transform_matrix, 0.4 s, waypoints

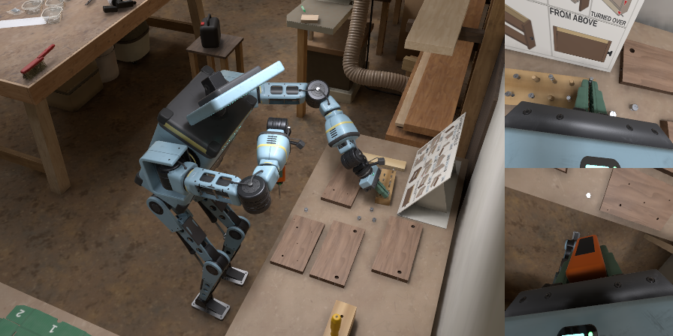R 350 24 1004, 1 0 -100, 50 -87 0, 42. L 734 224 832, 72 1 -69, 1 -100 -1, 5. Base. Camera 910 -1261 2312, -34 65 -68, 90 42 -5
right matrix: 0.866 0.501 0.008 0.350 0.501 -0.866 0.005 0.024 0.009 0.000 -1.000 1.004; gripper: 0.042
left matrix: 0.694 0.012 0.720 0.734 0.003 -1.000 0.014 0.224 0.720 -0.007 -0.694 0.832; gripper: 0.005
base: 0.000 0.000 0.000

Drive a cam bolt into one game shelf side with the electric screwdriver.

right matrix: 0.866 0.501 0.008 0.350 0.501 -0.866 0.005 0.024 0.009 0.000 -1.000 1.005; gripper: 0.032
left matrix: 0.702 0.008 0.712 0.728 0.004 -1.000 0.008 0.223 0.712 -0.003 -0.702 0.827; gripper: 0.000
